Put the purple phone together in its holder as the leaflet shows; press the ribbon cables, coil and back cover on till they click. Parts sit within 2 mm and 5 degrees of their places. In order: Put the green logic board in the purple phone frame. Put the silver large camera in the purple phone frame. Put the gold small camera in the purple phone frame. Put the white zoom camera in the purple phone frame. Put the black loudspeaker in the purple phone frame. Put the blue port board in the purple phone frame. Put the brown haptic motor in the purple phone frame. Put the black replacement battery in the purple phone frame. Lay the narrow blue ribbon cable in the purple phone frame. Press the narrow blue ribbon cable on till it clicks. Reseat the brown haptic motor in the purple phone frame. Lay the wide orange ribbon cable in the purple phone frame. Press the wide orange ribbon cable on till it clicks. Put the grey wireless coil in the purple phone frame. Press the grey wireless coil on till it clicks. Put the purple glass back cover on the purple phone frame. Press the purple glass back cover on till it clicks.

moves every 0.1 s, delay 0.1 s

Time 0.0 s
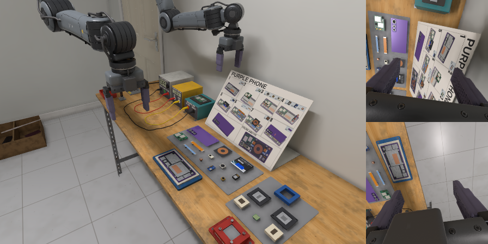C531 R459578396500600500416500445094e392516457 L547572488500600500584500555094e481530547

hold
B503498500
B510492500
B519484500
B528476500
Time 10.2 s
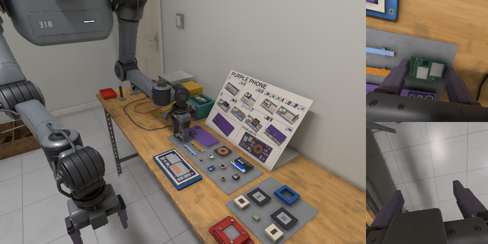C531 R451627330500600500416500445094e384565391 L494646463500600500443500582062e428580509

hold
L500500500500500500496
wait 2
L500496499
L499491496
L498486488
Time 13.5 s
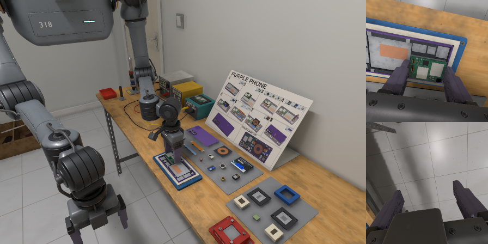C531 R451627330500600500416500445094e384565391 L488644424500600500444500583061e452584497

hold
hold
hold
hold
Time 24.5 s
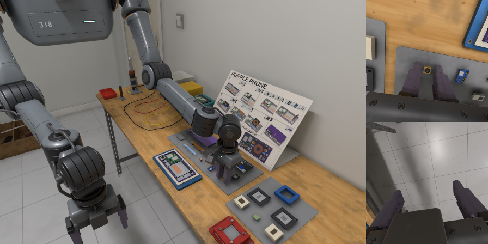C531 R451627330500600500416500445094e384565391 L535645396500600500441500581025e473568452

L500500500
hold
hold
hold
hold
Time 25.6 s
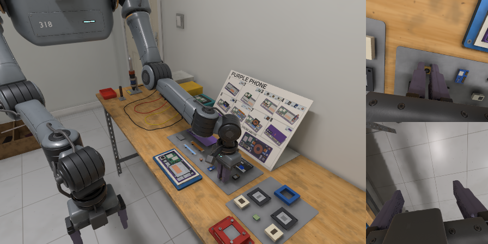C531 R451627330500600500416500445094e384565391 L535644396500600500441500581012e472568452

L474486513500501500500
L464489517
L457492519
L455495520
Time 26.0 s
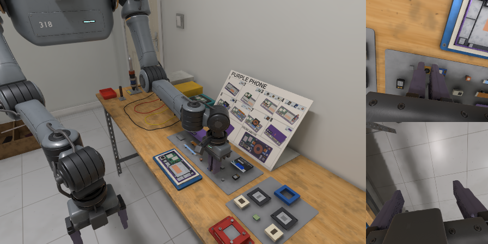C531 R451627330500600500416500445094e385565391 L524639401501600499442501581012e467575463

L454498521501501501500
L454500521
L454502521
L455504521
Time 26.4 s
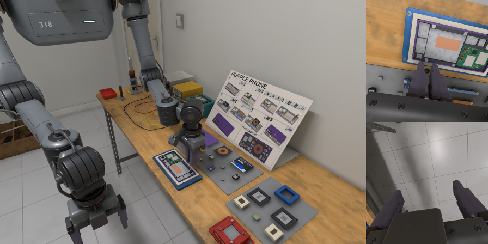C531 R451627330500600500416500445094e385565391 L504637409500600500443500582012e463581480

L457506520500501500500
L464509517
L472510513
L483509508
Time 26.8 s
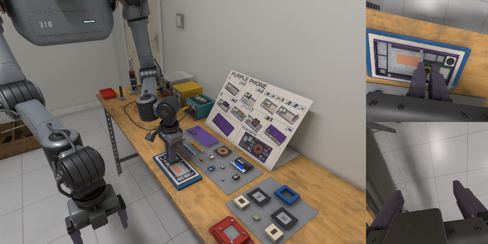C531 R451627330500600500416500445094e385565391 L485640417501600500443501582012e459583493

L492507503500501501500
L498504501
L500502500500500500500
hold
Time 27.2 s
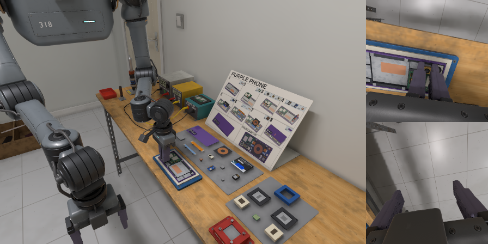C531 R451627330500600500416500445094e384565391 L480643419500600500444500583012e454584495

L500500500
hold
hold
L500501500
L500502500
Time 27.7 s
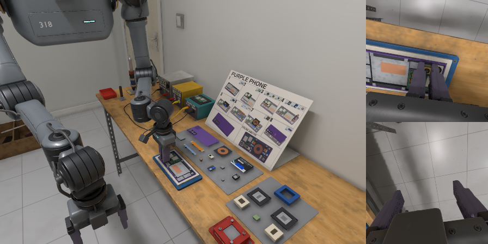C531 R451627330500600500416500445094e384565391 L480643419500600500444500583012e454584495

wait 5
L500500500500500500510
L500500500500500500506
hold
hold
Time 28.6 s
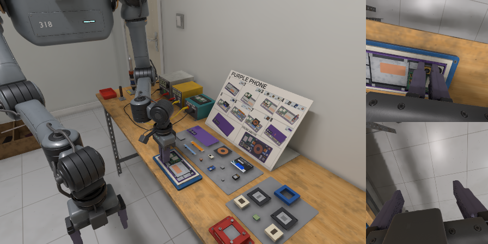C531 R451627330500600500416500445094e384565391 L480643419500600500444500583012e453584495

hold
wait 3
L503495500
L507490501500500500517
L518488503
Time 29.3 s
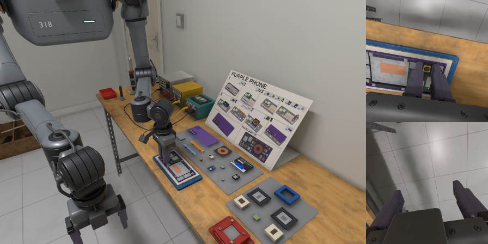C531 R451627330500600500416500445094e384565391 L480643419500600500444500583018e454584495

L528488504
L538490505500499500500
L544493505
L547497506
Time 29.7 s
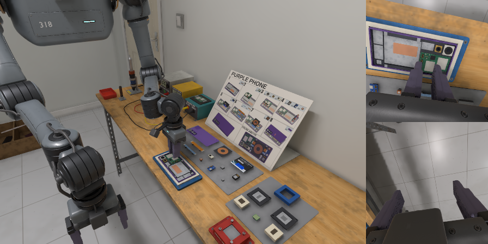C531 R451627330500600500416500445094e384565391 L492638421500600500443500582028e460583496

L547500506
L546503507
L545505506500499499500
L538508505
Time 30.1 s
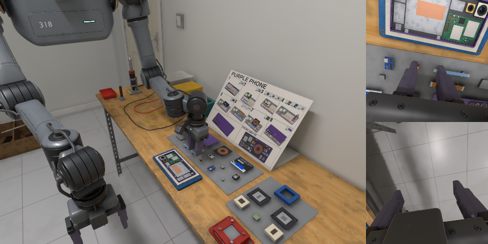C531 R451627330500600500416500445094e384565391 L513637425499600500443500582035e462583489

L530509504
L519509503
L509507501500499500500
L503504500
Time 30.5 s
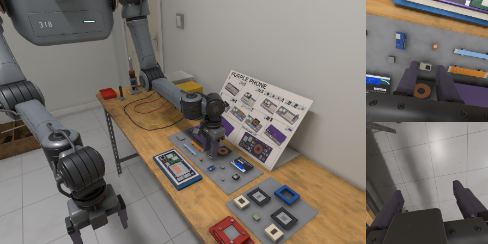C531 R451627330500600500416500445094e384565391 L527641427500600500443500582035e463581481

L501501500
hold
hold
hold
L499503499
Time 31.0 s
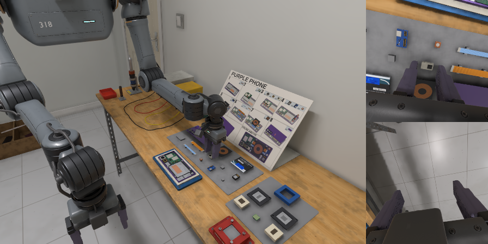C531 R451627330500600500416500445094e384565391 L527642427500600500442500581035e463581480

L499506499
L499507499500501500500
L499506499
L500504500
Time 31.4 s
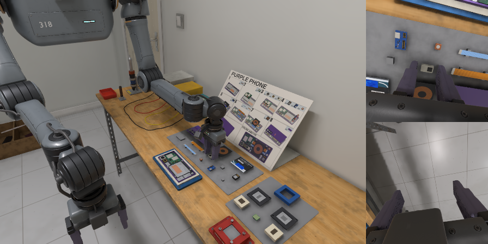C531 R451627330500600500416500445094e384565391 L527644427500600500442500582035e461581478

hold
hold
L500500500500500500484
hold
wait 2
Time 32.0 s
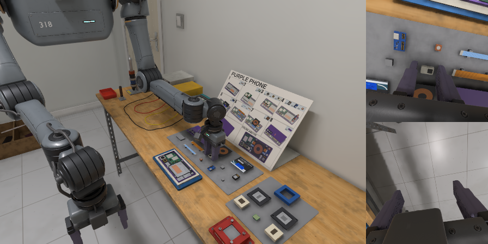C531 R451627330500600500416500445094e384565391 L527645427500600500443500582035e461581478

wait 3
L500500500500500500496
hold
hold
L499495500
L495490499
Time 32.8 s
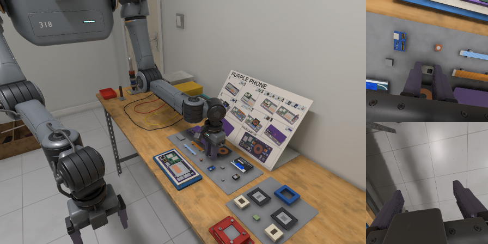C531 R451627330500600500416500445094e384565391 L527645427500600500442500582022e461581478

L486486497
L475484494
L464488492
L457492490500501500500
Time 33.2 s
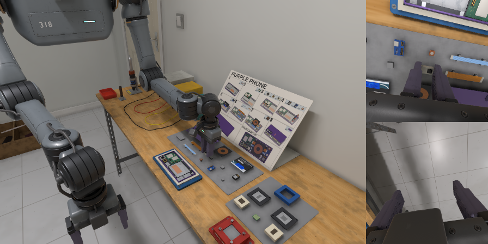C531 R451627330500600500416500445094e385565391 L521639425500600500442500582022e462582484

L455495489
L455499489
L455503489500500501500
L456505489
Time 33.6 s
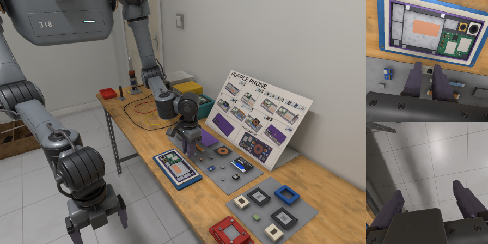C531 R451627330500600500416500445094e384565391 L501637420501600500443500582022e462583491

L463508491
L472510493500501500500
L483510496
L493508498
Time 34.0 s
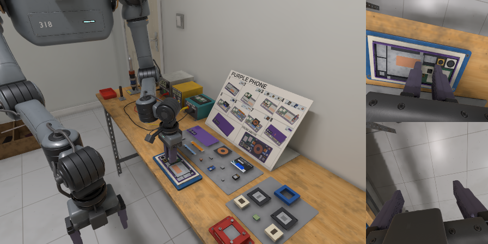C531 R451627330500600500416500445094e384565391 L485641415500600500444500583022e457583491

L498504500
L500501500
hold
hold
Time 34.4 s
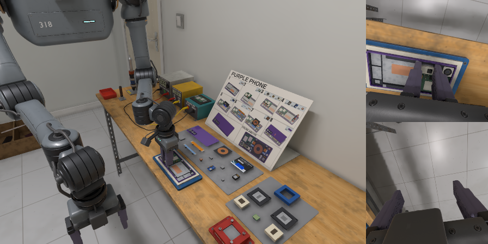C531 R451627330500600500416500445094e384565391 L483643415500600500444500583022e454584490

hold
L500501500
L500503500
hold
hold
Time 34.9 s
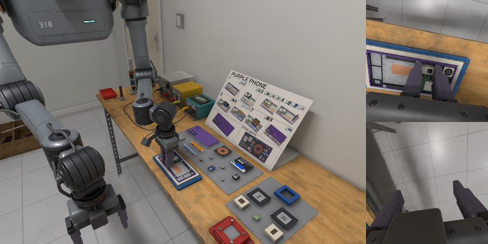C531 R451627330500600500416500445094e384565391 L483643415500600500444500583022e454584490

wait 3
L500500500500500500510
L500500500500500500506
hold
hold
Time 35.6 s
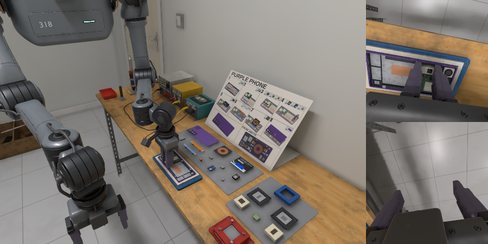C531 R451627330500600500416500445094e384565391 L483644415500600500444500583023e453584490

hold
hold
hold
hold
L504495499
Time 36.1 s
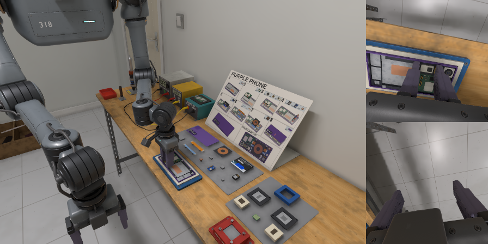C531 R451627330500600500416500445094e384565391 L483644415500600500444500583028e453584490

L509490497500500500503
L521488494
L533488491500499500500
L542490488
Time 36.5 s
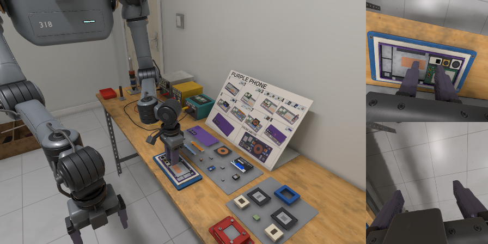C531 R451627330500600500416500445094e384565391 L490639413500600500444500583031e458583489

L549494486
L551496485
L551498485500499500500
L552500486
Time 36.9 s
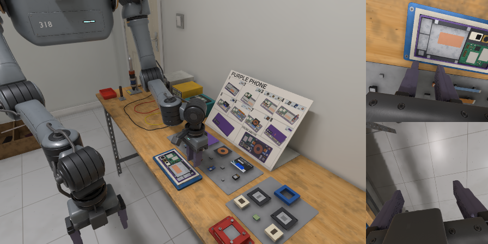C531 R451627330500600500416500445094e384565391 L512637408500600500443500582031e464581477

L552502486
L551504486500499499500
L550505486
L543506488
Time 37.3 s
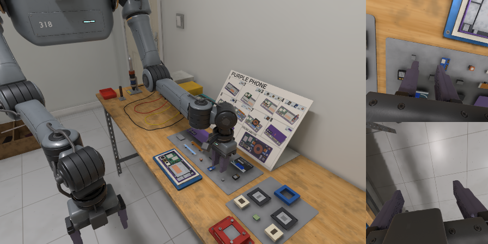C531 R451627330500600500416500445094e384565391 L535638402500600501442499581031e471573461

L535508491499499499500
L522508495
L511507498
L505505499
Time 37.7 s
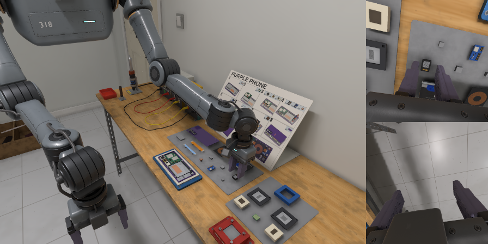C531 R451627330500600500416500445094e384565391 L548641399500600500441500581031e481564450

hold
L501500500500500500500
L500500501
hold
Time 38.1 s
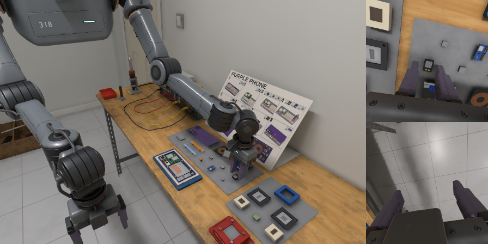C531 R451627330500600500416500445094e384565391 L548642399500600500441500581031e482563450

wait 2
L498503499
L497506499500501500500
L498507499
L500506499
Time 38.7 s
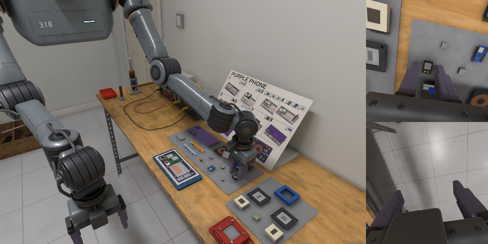C531 R451627330500600500416500445094e384565391 L548644398500600500442500581031e482563449

L500503500
hold
hold
L500500500500500500483
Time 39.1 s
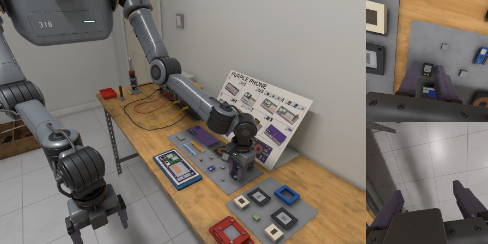C531 R451627330500600500416500445094e384565391 L548645398500600500442500581031e482562449

hold
hold
hold
hold
hold
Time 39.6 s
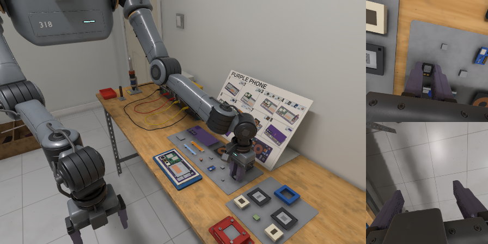C531 R451627330500600500416500445094e384565391 L547645398500600500442500581017e482562449

hold
L500500500500500500496
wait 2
L498495500
L494490500
L483487500
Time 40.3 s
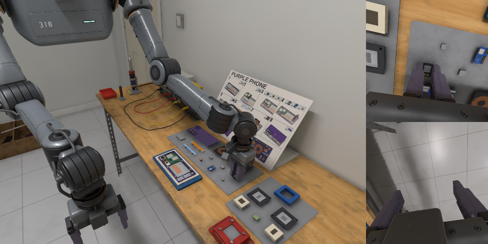C531 R451627330500600500416500445094e384565391 L547644398500600500442500581017e481563449

L470485499
L458488498501501500500
L450492498
L447496499
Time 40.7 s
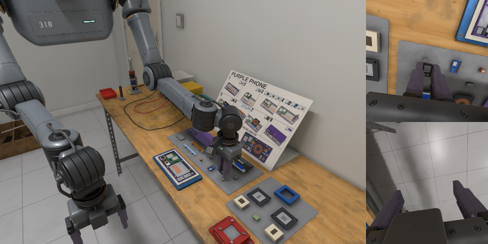C531 R451627330500600500416500445094e385565391 L533638397501600500443500582017e473570455

L447499499500501501500
L448503498
L449506498
L457508499
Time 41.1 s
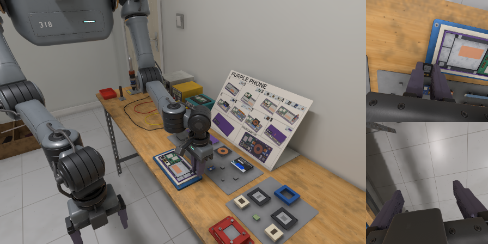C531 R451627330500600500416500445094e385565391 L509638396500600500443500582017e464576463

L468510499
L481510499
L491508500500501500500
L498505500
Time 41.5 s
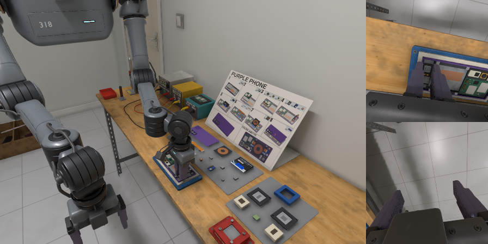C531 R451627330500600500416500445094e384565391 L497642395500600500443500582017e457578466

hold
L500500500
hold
hold
hold
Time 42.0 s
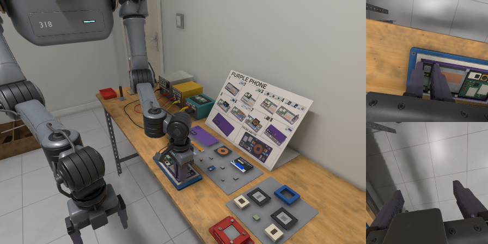C531 R451627330500600500416500445094e384565391 L496643395500600500444500583017e455578465

hold
L500501499
L500502499
hold
hold
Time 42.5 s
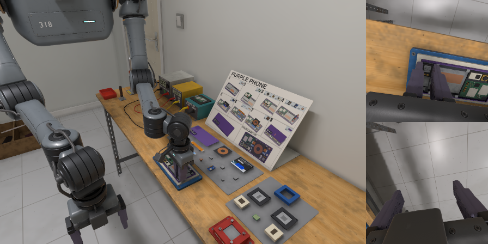C531 R451627330500600500416500445094e384565391 L496643395500600500444500583017e455578465

hold
hold
hold
L500500501
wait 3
